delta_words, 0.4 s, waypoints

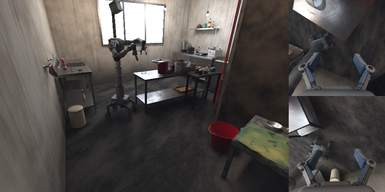R -108 369 2204, 25 97 3, 15 -1 -99, 96. L -14 347 2654, 1 100 -1, 85 -1 -53, 95. Base. Camera 1537, 0 40 91, 100 0 0

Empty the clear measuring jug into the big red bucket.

R near 1 tipaway 0 L near 1 tipaway 0 B466519606
